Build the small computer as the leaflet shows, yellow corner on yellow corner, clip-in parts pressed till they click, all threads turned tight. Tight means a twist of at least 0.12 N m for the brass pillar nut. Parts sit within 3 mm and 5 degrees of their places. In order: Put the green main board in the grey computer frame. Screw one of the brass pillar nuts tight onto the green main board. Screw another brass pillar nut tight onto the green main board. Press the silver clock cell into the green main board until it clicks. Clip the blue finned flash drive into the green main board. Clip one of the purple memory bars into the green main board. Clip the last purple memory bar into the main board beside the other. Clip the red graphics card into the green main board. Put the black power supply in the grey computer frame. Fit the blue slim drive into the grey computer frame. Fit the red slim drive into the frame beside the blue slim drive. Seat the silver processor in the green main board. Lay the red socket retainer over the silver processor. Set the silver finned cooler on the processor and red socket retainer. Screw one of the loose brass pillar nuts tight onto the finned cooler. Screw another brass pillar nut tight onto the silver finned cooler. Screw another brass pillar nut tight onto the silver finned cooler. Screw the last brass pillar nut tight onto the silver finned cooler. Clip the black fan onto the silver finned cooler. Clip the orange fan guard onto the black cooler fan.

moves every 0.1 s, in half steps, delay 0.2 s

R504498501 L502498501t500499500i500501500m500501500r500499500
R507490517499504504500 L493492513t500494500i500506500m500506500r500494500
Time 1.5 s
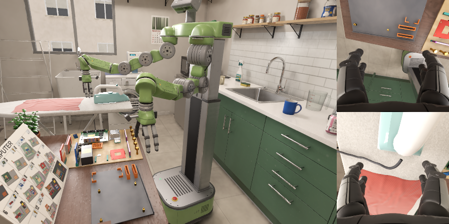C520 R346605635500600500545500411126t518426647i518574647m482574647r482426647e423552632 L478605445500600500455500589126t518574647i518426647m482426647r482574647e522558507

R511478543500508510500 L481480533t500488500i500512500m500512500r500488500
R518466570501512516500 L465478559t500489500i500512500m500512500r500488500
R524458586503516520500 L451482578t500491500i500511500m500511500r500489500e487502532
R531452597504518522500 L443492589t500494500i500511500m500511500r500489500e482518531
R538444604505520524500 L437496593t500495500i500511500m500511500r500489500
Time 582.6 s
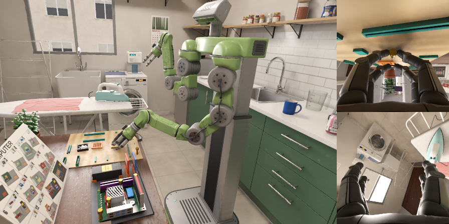C520 R469537661456562565445539426126t518426647i518574647m482574647r482426647e512570599 L428648512430571494508500400014t518515646i518485646m482490644r482510644e541611482

L503482499t500494498i500507497m500503499r500498499
L501466498503498499500i500508497
L499456497519490493500t500494498i500509497m500504499r500497499
L501460494540480486500
L500474491558468477500t500493497i500510497r500497499
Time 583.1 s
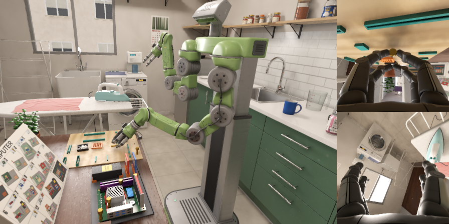C520 R469537661456562565445539426126t518426647i518574647m482574647r482426647e512570599 L428643512431572496511504401013t518514646i518485646m482493644r482508643e540610482

L499488488568460468500t500492497i500512496m500504499r500496499
L498494486572454461500t500490496i500513495m500506497r500494498
L498496486569452458500t500489496i500515494m500508497r500492497e451478486
L497498488564452453500t500488495i500517493m500509496r500491496e446478483
L499498488562452450500t500487495i500519492m500511495r500489495
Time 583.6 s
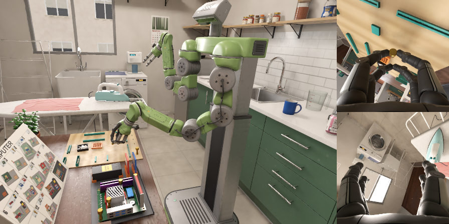C520 R469537661456562565445539426126t518426647i518574647m482574647r482426647e512570599 L428640510451585520551547428012t518514646i518485646m482494643r482506643e531605480

L500498487560450444500r500490495
L500500487555450440500
L498502486552452438500t500487494
L498504486545454437500
L499514488538460443500
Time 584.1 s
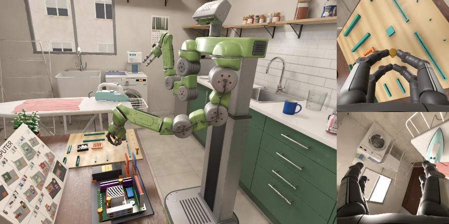C520 R469537661456562565445539426126t518426647i518574647m482574647r482426647e512570599 L428640508476586546590537478012t518514646i518486646m482495643r482506643e520599475

L500520491529470454500
L503516495516482472500
hold
Lt500491497i500513495m500505498r500496498
Lt500495498i500508497m500499500r500501500
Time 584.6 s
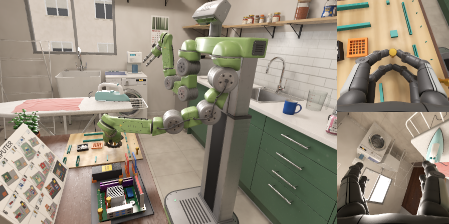C520 R469537661456562565445539426126t518426647i518574647m482574647r482426647e512570599 L427643506493577563599500510012t518513646i518486646m482495643r482506643e509591470

L503500499
L503510499r500499500
L503518499m500501499
L503522499
L503518499
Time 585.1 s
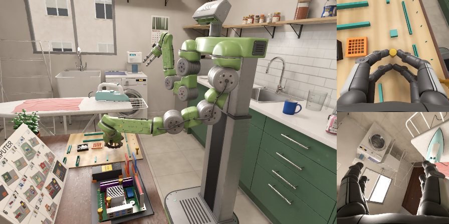C520 R469537661456562565445539426126t518426647i518574647m482574647r482426647e512570599 L428645506493578563600500510013t518514647i518485646m482493644r482507644e509591470

L503510499
hold
Lt500492497i500510496m500503499r500497498
Lt500491497i500512496m500505498r500495498
L501498498t500490496i500514495m500507497r500493497
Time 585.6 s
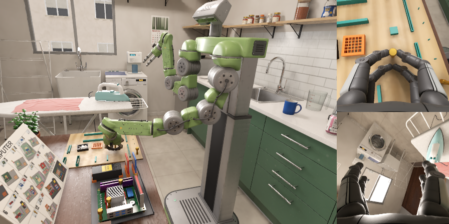C520 R469537661456562565445539426126t518426647i518574647m482574647r482426647e512570599 L428647507493577563600501510013t519514646i518485646m482493643r482507643e509592470

hold
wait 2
L503500499t500492497i500512496m500505498r500495498
Lt500497499i500505498m500502499r500498499
L503502499t500501500i500499500m500499500r500501500
Lt500501500
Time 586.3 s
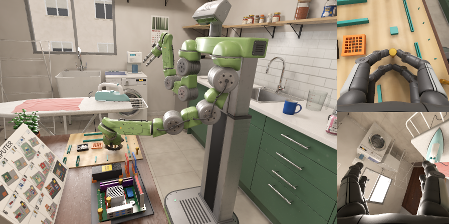C520 R469537661456562565445539426126t518426647i518574647m482574647r482426647e512570599 L427647506493577563600501510013t519514646i518485646m482494643r482506643e509592470

Lt500502500i500498500m500498500r500502500
Lt500502500i500498500m500498500r500502500
Lt500504500i500496500m500495501r500505501
Lt500505500i500495500m500490502r500510502
Lm500489502r500511502
Lm500491502r500509502
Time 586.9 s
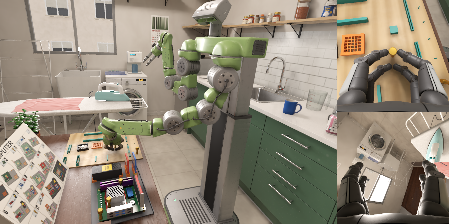C520 R469537661456562565445539426126t518426647i518574647m482574647r482426647e512570599 L427648506493578563599501510021t519518647i518481646m482490644r482510644e509592470

Lr500506501
Lm500497501
hold
hold
hold
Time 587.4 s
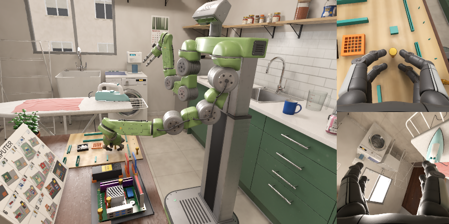C520 R469537661456562565445539426126t518426647i518574647m482574647r482426647e512570599 L427648506493578563599501510027t519521647i518478646m482479646r482521646e509592470

L503488499
L503474499
L503462499
L503456499
L501466498
L501482498
L503496499
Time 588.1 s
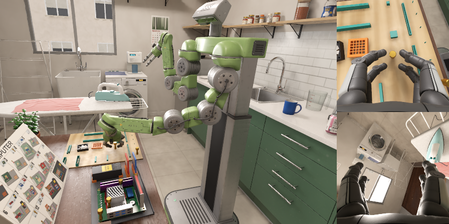C520 R469537661456562565445539426126t518426647i518574647m482574647r482426647e512570599 L428640506493578563599501510027t519521647i518478646m482479646r482522646e509590470

hold
L503498499501500498500t500499500i500501500m500501500r500499500
L504480502494490488500t500497499i500504499m500504499r500497499
L503460504488478479500t500499500i500501500m500501500r500500501
L504452506480464468500r500500501
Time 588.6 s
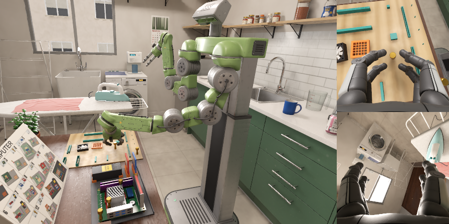C520 R469537661456562565445539426126t518426647i518574647m482574647r482426647e512570599 L428639506494577563599500510027t519521647i518478646m482479646r482522646e509589470

L505462507473454458500
L506472510470448457500
L507480508466444459500
L507486508464442463500
L507488508464440465500e475458534
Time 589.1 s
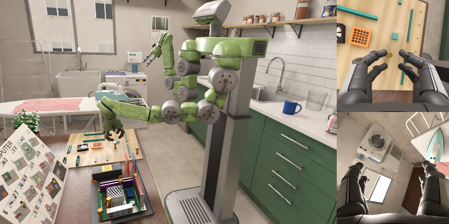C520 R469537661456562565445539426126t518426647i518574647m482574647r482426647e512570599 L428631508500589546587477543025t519520647i518479646m482480646r482521647e505579475

L507494508464438469500e474470536
L506496510462438473500e473478538
Re498500499 L508498511459438478500e472482540
Re499500497 L506498510459438483500e472480540
Re502500496 L506510505468452489500e478490532
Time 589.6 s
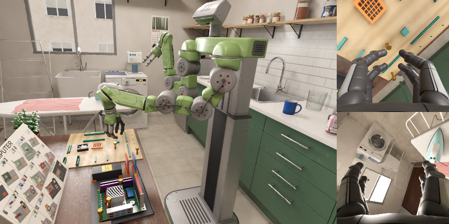C520 R469537661456562565445539426126t518426647i518574647m482574647r482426647e512570599 L430629509511598519543478588025t519520647i518479646m482480646r482521647e499570484

Re502500496 L505522503478468494500e483506521
L506522501488484497500e490510511
Le496506505
L503500499
hold
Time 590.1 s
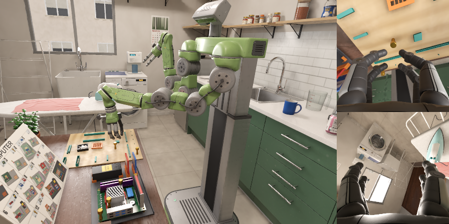C520 R469537661456562565445539426126t518426647i518574647m482574647r482426647e512570599 L431633510518598499507500600025t519520647i518479646m482480646r482521647e495569491

L503500499
L501506498502512501500
L501516498502524501500
L501528498499526502500
L503538499499520502500
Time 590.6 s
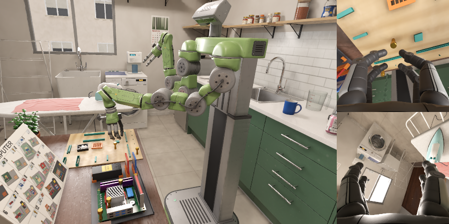C520 R469537661456562565445539426126t518426647i518574647m482574647r482426647e512570599 L431634510518598498512499599025t519520647i518479646m482480646r482521647e494570491

L504538497499512502500
L504528497
L503516499
L503506499502500501500
hold
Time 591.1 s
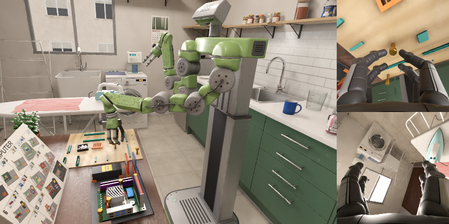C520 R469537661456562565445539426126t518426647i518574647m482574647r482426647e512569599 L431642510517598496524500597025t519520647i518479646m482480646r482521647e495574492

hold
Lt500496500i500504500m500504500r500495499
Lt500495500i500509500m500509500r500494499
Li500510500m500505500r500494500
Lt500495500i500505500m500505500r500495500
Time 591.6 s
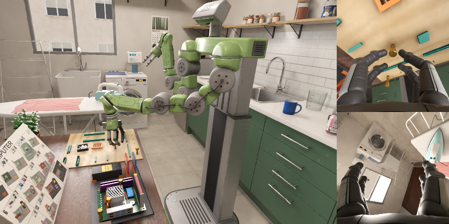C520 R469537661456562565445539426126t518426647i518574647m482574647r482426647e512570599 L431643510517599496524499597019t519517647i518482646m482483647r482518646e495575491

Lt499500500i500499500m500504500r500496500
Lt500498499i500504499m500502499r500498499
Lt500493497i500513495m500509496r500492496
Lt500488495i500520492m500515493r500485493
Lt500486494i500521490m500516492r500484492
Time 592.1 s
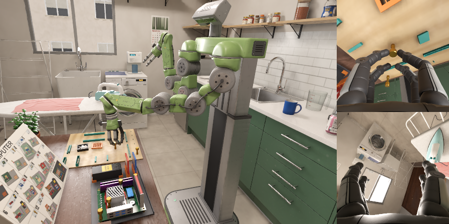C520 R469537661456562565445539426126t518426647i518574647m482574647r482426647e512570599 L431643510516599496524499597015t519516647i518485647m482489646r482513646e495575491

Lt500485494r500488495
Li500520491m500511495
hold
hold
L503482499t500490496i500514494m500506498r500494498
L502462496t500494498i500510497m500501500r500499500
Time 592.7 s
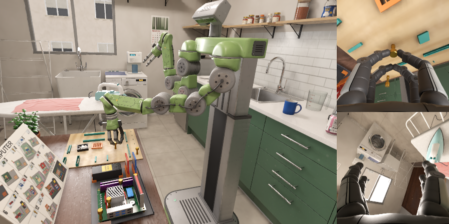C520 R469537661456562565445539426126t518426647i518574647m482574647r482426647e512570599 L431643510517599496524499597012t519515646i518487646m482495643r482506643e495575491

L503442488500498500500
L506432474500494500500e502474487
L507428448500488500500t500492497i500511495m500503498
L509432420500480500500t500491497i500513495m500505498r500495498
L512444401499476497500t500489496i500515493m500507497r500493497
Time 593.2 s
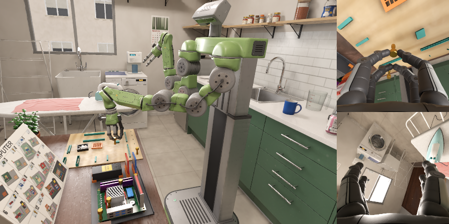C520 R469537662456562565445539426126t518426647i518574647m482574647r482426647e512569599 L431630507516599497522500598013t519516647i518487647m482494644r482507644e497569488

L512454395499474497500t500488495i500517493m500508496r500491496
L516462392499474497500t500487494i500519491m500510495r500490495e512484448
L521468390501474498500t500485494i500521490m500512494r500488494
L524474390501472498500t500486494
L527478389498472499500
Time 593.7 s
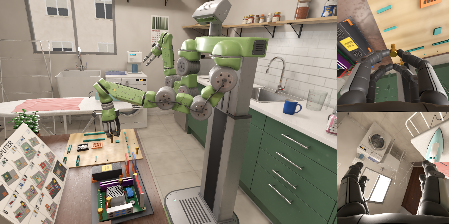C520 R469537661456562565445539426126t518426647i518574647m482574647r482426647e512569599 L433619485516599500503500600012t519515646i518487647m482495644r482506644e500565478

L530482390498472499500
L532486391498472499500t500488495i500519492m500509496r500491496e519496451
L534490392501472498500t500489496i499517493m500507497r500492497e519500451
L536494393500472500500t500490496i499515493m500506497r500494497
L540496393498474499500t500492497i499513495m500504498r500496498
